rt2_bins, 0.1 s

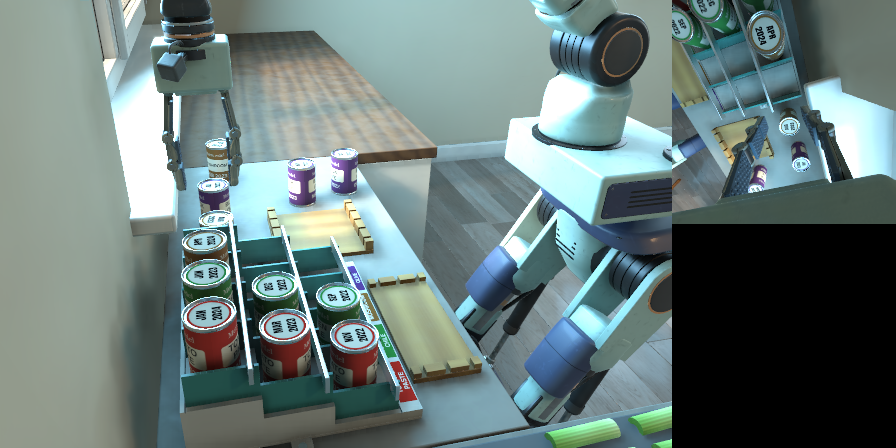R 643 26 975, -1 0 -100, 100 -3 -1, 60. Base. Camera 635 792 1299, -20 -85 -48, -97 23 0

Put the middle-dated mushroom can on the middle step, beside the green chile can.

0 127 120 126 128 128 157 144 128 128 128
